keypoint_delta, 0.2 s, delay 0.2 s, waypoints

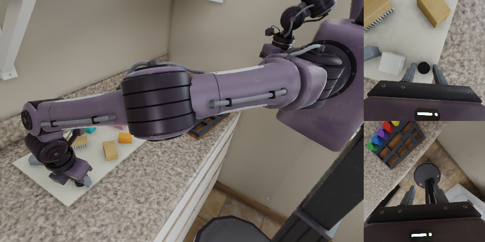R 363 286 722, 0 100 0, 95 0 31, 48. L -240 553 402, 9 96 27, 95 0 -31, 44. Base. Camera 577, 8 59 81, 99 -13 0

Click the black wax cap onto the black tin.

R499500501502500498501500499 L500500500462500513538500488 B500499500
